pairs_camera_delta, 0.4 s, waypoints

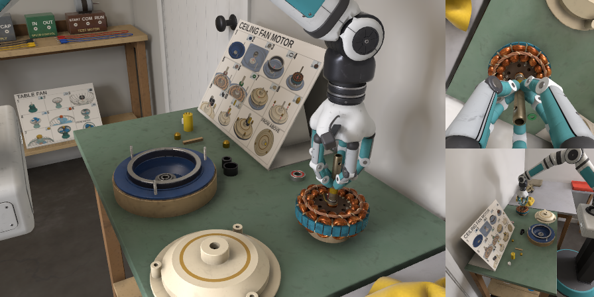R 200 52 762, 2 89 46, -17 -45 88, 7, tips 0 -13 146, 12 -4 146, 7 9 146, -6 9 146, -11 -3 146. Base. Camera 511, -1 -89 -46

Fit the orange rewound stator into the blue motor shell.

position x=+0 y=-9 z=-5 grip=+28 thumb thumb_x=+0 thumb_y=+30 thumb_z=-24 index index_x=-39 index_y=+12 index_z=-38 middle middle_x=-24 middle_y=-33 middle_z=-39 ring ring_x=+24 ring_y=-32 ring_z=-39 little little_x=+41 little_y=+11 little_z=-40
